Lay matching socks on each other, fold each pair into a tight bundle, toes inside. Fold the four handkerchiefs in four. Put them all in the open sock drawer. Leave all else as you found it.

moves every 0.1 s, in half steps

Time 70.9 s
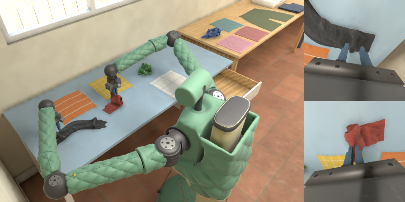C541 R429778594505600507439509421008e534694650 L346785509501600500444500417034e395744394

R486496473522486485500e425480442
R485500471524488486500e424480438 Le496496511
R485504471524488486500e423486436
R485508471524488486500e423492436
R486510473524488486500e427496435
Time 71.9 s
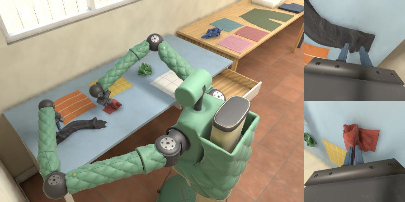C541 R420784580523584549464555424007e503686620 L346785509500600500444500417034e395743394

R495524484519492492500
R497516490515494496500
hold
R502500499
hold
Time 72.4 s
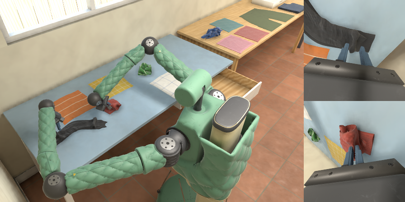C541 R419788577525577559470564429007e496687612 L346785509500600500444500417034e395743394

R503498500
hold
hold
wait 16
R499502493
R497508487
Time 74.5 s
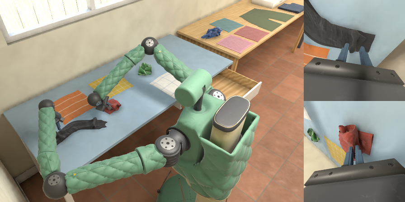C541 R419789577525577559470564429007e496688612 L346785509500600500444500417034e395743394

R493512482
R493510485
R498506491
hold
hold
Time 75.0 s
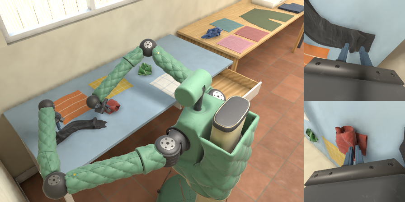C541 R417791574525577559470564429007e494690610 L346785509500600500444500417034e395743394

hold
R503494500500500500505
R503494503500500500510
R504492505
R505494506500500500517
R507492505
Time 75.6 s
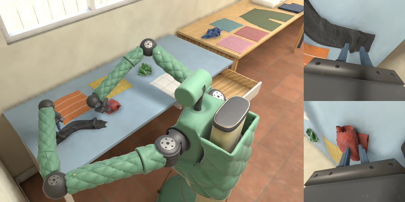C541 R418791575525577559470564429026e494689611 L346785509501600500444500417034e395743394

R505494503
R503494503
R503494500
R501488494
R497478487e488500482
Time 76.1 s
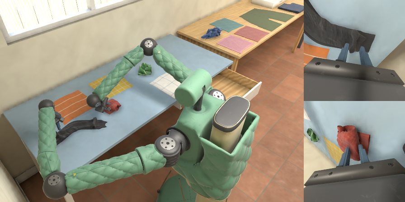C541 R418790575525577559470564429026e495689611 L346785509500600500444500417034e395743394

R492466478e486496473
R491460469498502501503 L503496500
R493466472494510505500
R496476480488520510500
R499482486483526511500
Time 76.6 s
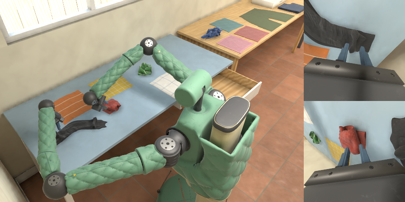C541 R415782569526580554463560429029e495686608 L346785509501600500444500417034e395743394

R499484483483526511505
R498482481484528513500
R496480480484526513500
R496480480484526513500
R495482478484526513505e499514511
